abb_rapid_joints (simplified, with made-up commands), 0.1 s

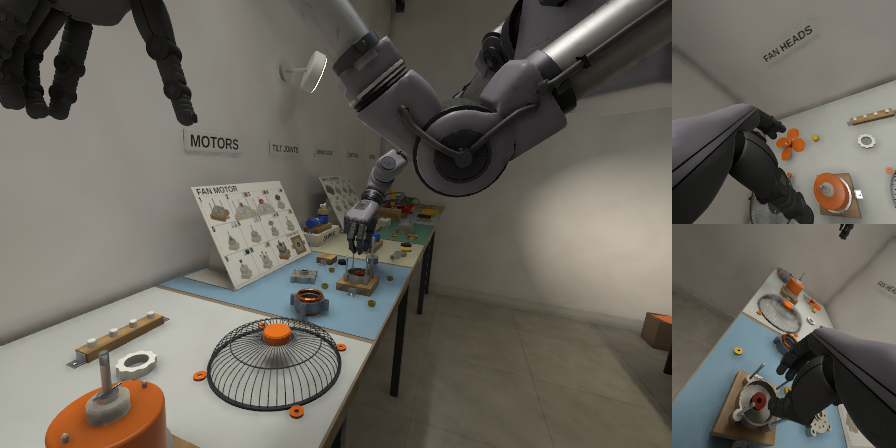R joints -42 73 114 99 -26 -59, 295 -405 117, 5 7 -100, 59 80 8, 32, tips 15 23 124, 22 70 126, 5 70 126, -12 42 60, -27 38 56. L joints 40 -20 98 -20 -101 -3, 603 156 394, 0 0 -100, -100 0 0, 96, tips 15 12 123, 26 -105 124, 5 -106 125, -16 -106 122, -40 -102 103. Torso joints 605. Base. Camera 422 463 360, -6 -98 -20, -100 5 5
T_ROB_R: MoveAbsJ [-41.8,73.2,114.0,99.1,-26.3,-59.5], v10, fine, tool0;
T_ROB_R: g_MoveTo 31.6;
T_ROB_R: Set_thumb [14.9,23.2,124.0];
T_ROB_R: Set_index [22.5,69.5,125.5];
T_ROB_R: Set_middle [5.0,70.1,125.7];
T_ROB_R: Set_ring [-11.6,41.5,60.3];
T_ROB_R: Set_little [-27.1,37.7,56.2];
T_ROB_L: MoveAbsJ [40.4,-20.0,98.1,-20.3,-101.0,-2.8], v10, fine, tool0;
T_ROB_L: g_MoveTo 96.0;
T_ROB_L: Set_thumb [15.0,12.0,123.1];
T_ROB_L: Set_index [25.9,-105.4,124.4];
T_ROB_L: Set_middle [5.0,-106.2,125.3];
T_ROB_L: Set_ring [-16.1,-106.4,121.7];
T_ROB_L: Set_little [-39.7,-102.0,103.2];
Set_torso [604.9];
Set_base [0.0,0.0,0.0];

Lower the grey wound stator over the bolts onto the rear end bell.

T_ROB_R: MoveAbsJ [-44.1,77.7,114.9,103.9,-22.5,-61.1], v200, fine, tool0;
T_ROB_R: g_MoveTo 31.4;
T_ROB_R: Set_thumb [14.9,23.1,124.0];
T_ROB_R: Set_index [22.0,68.7,125.5];
T_ROB_R: Set_middle [5.0,70.5,125.8];
T_ROB_R: Set_ring [-11.5,40.4,65.4];
T_ROB_R: Set_little [-27.4,37.2,58.6];
T_ROB_L: MoveAbsJ [40.3,-20.0,98.2,-20.4,-101.1,-2.9], v10, fine, tool0;
Set_base [0.0,0.2,0.0];
